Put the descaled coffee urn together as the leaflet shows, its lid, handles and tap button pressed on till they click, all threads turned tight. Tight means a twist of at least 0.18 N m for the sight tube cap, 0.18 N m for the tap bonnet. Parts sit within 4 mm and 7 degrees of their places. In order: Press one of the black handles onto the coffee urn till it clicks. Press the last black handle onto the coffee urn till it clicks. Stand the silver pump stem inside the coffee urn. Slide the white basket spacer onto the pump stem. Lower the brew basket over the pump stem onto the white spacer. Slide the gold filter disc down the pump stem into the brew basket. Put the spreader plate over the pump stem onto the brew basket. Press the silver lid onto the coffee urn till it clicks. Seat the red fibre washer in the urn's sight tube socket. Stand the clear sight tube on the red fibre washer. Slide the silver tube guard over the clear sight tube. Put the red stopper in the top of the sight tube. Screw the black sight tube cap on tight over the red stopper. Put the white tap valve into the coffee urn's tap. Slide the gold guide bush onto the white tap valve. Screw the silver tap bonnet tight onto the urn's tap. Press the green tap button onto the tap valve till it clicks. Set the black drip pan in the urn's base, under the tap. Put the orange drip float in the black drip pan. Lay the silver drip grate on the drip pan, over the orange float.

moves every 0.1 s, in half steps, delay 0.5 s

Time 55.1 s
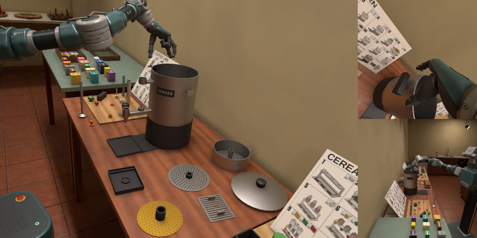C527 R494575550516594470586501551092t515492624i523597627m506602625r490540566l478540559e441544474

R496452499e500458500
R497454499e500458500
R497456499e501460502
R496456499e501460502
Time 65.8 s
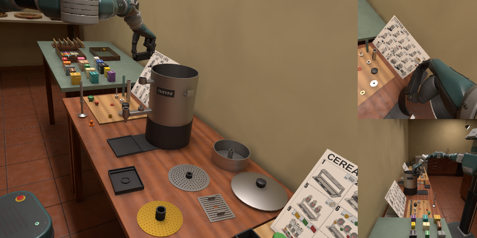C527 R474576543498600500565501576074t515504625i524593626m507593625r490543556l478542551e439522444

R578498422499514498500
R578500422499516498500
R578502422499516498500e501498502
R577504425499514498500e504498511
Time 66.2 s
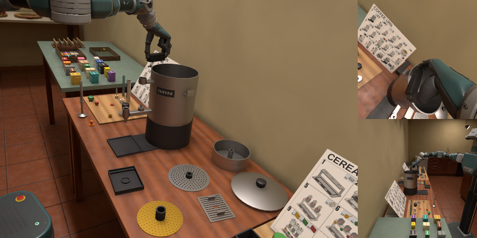C527 R491571527499600500573501569074t515504625i524593626m507593625r490543556l478542551e437522437

R574510428500514500500e508500516
R564518436500514500500e511508519
R542532457499512498500e508512516
R516546479e506512511
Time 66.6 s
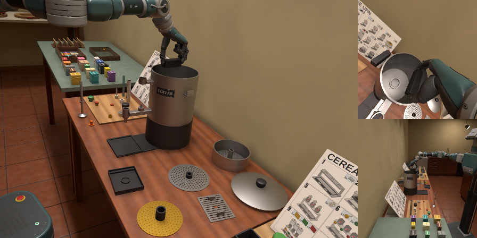C527 R508571511499600500579501561074t515504625i524593626m507593625r490543556l478542551e435523434

R500544494499504498500
R497532499
R496518501
hold
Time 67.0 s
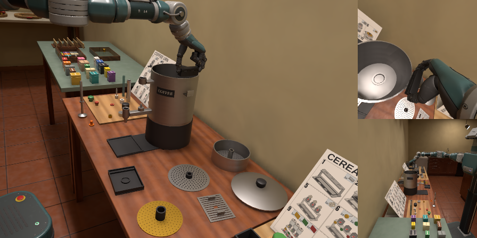C527 R524574496498600501585501553074t515504625i524593626m507593625r490543556l478542551e436523436

hold
hold
hold
hold
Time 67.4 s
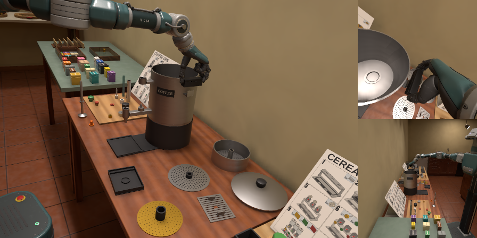C527 R526582494499600500587500550074t515504625i524593626m507593625r490543556l478542551e437525437

R494496500
hold
R494496500
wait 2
R494500500
R494504502497498499500
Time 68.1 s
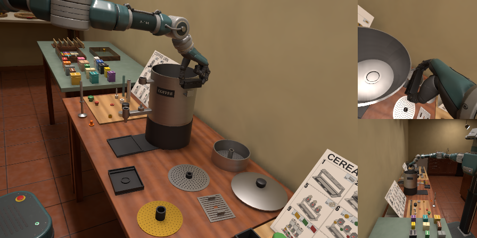C527 R526583494499600500587500550074t515504625i524593626m507593625r490543556l478542551e437525437

R494508502
R493510505495498498500
R494510502
R494508502
R496506499
R496506499
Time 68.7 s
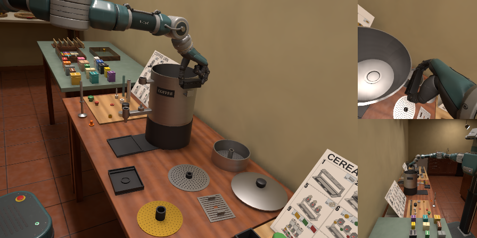C527 R526584494500600500587500550074t515504625i524593626m507593625r490543556l478542551e437525437

R496506499
R494506502
R494508500
R496512499
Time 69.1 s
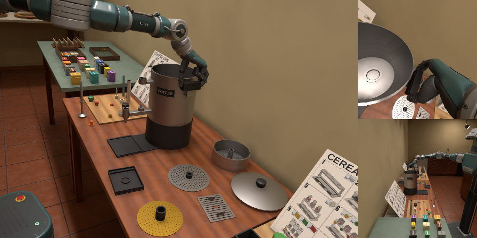C527 R526586494501600497586501551074t515504625i524593626m507593625r490543556l478542551e437525438

R496512499
Rt503533496i499484500
R496512499
hold
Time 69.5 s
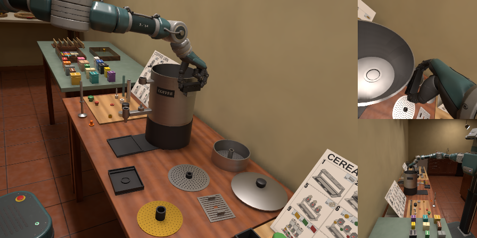C527 R526587494501600498586500550074t515504624i524593626m507593625r490543556l478542551e437526438

R498498501500500500500
R496498499498500501500
R496500499
hold
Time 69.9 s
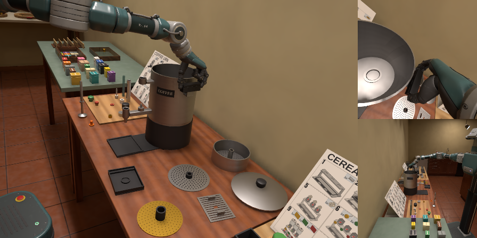C527 R526588494502600498586499550074t515503624i524592625m507592625r490543556l478542551e437526438

hold
hold
hold
R494498500
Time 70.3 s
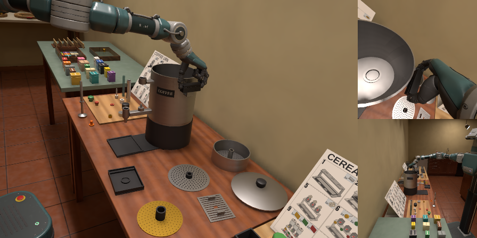C527 R526588494501600498586500550074t516503624i524592625m507592625r490543556l478542551e437526438

R494500500
R494504500
R494506500
hold
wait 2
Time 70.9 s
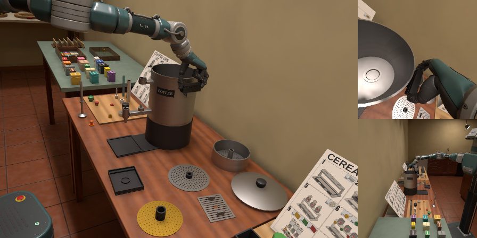C527 R526588494501600498586500551074t516503624i524592625m507592625r490543556l478542551e437526437

R493502498
R493506498
R494510500
R494514500
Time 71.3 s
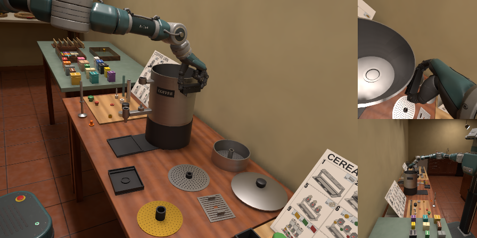C527 R526589494502600498586500550074t515503624i524592625m507592625r490543556l478542551e437526438

R494514500
R494512500
R494512500
R494512500
R493514498
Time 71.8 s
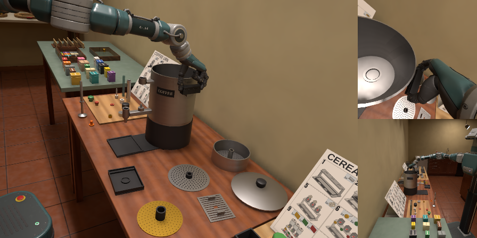C527 R526590494502600498586500550074t515504624i524592625m507593625r490543556l478542551e437526438

R494518500499500503500
R494522500
R493528498
R493530498
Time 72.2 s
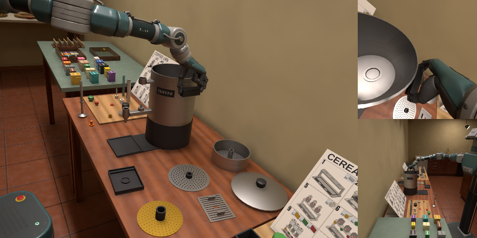C527 R526592494502600498586500550074t515504624i524593625m507593625r490543556l478542551e437527438

R493534498t502534497
R493538498
R500500500500500500500
hold
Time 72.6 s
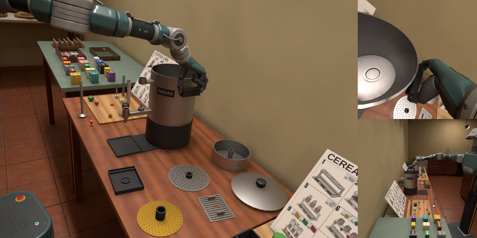C527 R526593494502600498586500550074t515504624i523593625m506593625r490543556l478542551e437528439

hold
Rt502535497i499487501m499486499
hold
hold
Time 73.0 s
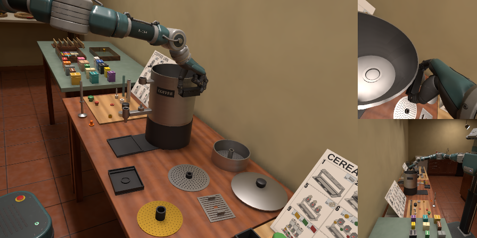C527 R526593494502600499587499550074t514504624i523593625m506593625r490543556l478542551e438528439

R496498499t502536496m500485498
hold
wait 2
R496498499
hold
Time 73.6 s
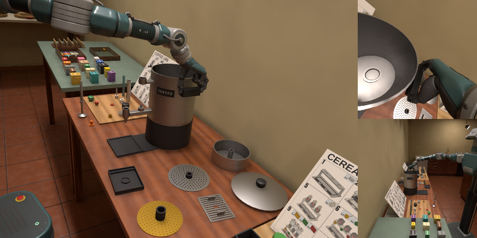C527 R526592494502600499587499550074t515503625i523591626m506592625r490543556l478542551e437528439

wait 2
Rt500524498i499490500m500488499
R496500501t500507500i500497500m500497500
R498502501t500499500i500501500m500501500
Rt500499500i500502500
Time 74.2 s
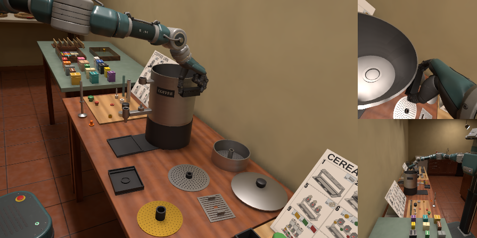C527 R526592494502600499587499550074t515503624i523592626m507592625r490543556l478542551e437528438

Rt500499500i500502500m500502500
Rt500499500i500503500m500503500
Rt500494500i500506500m500506500r500499502l500499501
Rt500492500i500507500m500507500r500498504l500498504
Ri500504500r500497505l501497504
Rr500499506l501499505
hold
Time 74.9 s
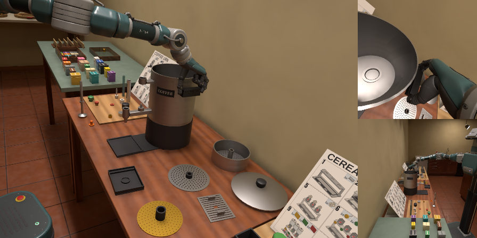C527 R527593494502600499587499550079t515500624i524594626m507594625r490543556l478542551e437528439

Rt500501500r500500502l500500503
R496494499r500500502l501499502
R496476499r500500502l500500502
R494458502r500500502
